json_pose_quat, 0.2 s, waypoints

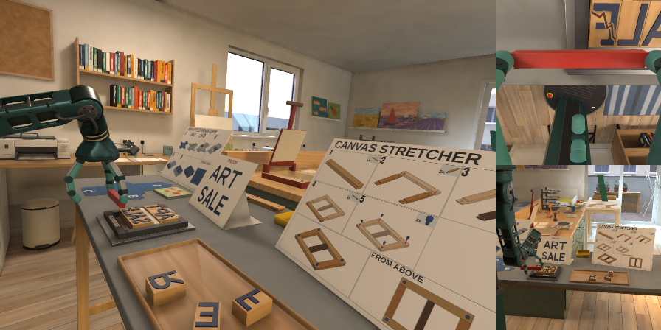R 434 146 71, 0 -1 -100, -16 -99 1, 128, tips 0 -85 150, 74 43 149, -40 23 153. Base. Camera 587 -611 271, 32 94 -14, 95 -32 7
{"arm": {"position": [0.434, 0.146, 0.071], "rotation": [0.005, 0.997, -0.083, 0.002], "gripper": 0.128, "thumb": [0.000, -0.085, 0.150], "index": [0.074, 0.043, 0.149], "middle": [-0.040, 0.023, 0.153]}, "base": [0.000, 0.000, 0.000]}

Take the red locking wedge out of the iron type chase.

{"arm": {"position": [0.421, 0.190, 0.071], "rotation": [0.002, 0.997, -0.082, 0.002], "gripper": 0.113, "thumb": [0.000, -0.076, 0.153], "index": [0.063, 0.037, 0.153]}}
